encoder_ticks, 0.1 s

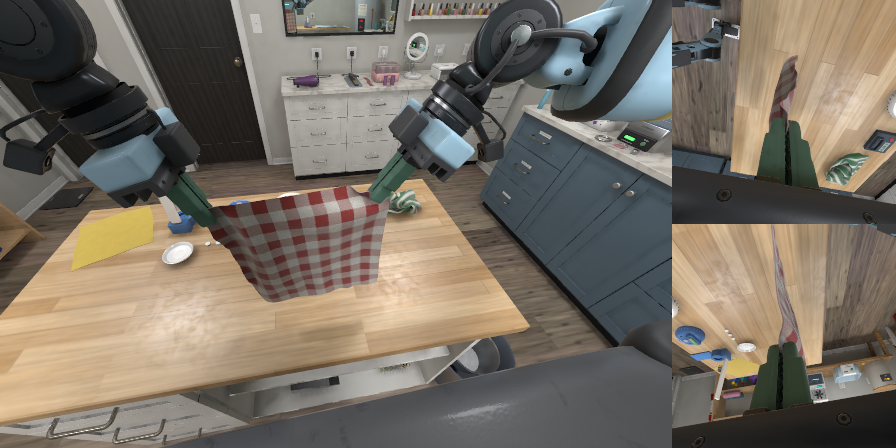R joints 142 51 -108 113 -48 62 143, 419 -126 1178, 0 56 -83, -100 -1 -1, 2. L joints 138 41 -98 110 120 -80 -22, 413 120 1176, 1 -24 -97, 100 -1 1, 2. Torso joints 473. Base. Head -10 45. Camera 149 -14 1395, 70 -12 -71, -17 -98 0
3665,2625,817,3333,1503,2748,3680,2,3618,2509,933,3301,3416,1135,1798,2,473,0,0,2048,1934,2560

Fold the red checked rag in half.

3661,2633,814,3343,1501,2735,3689,1,3629,2497,931,3295,3418,1115,1810,0,473,0,0,2048,1934,2560
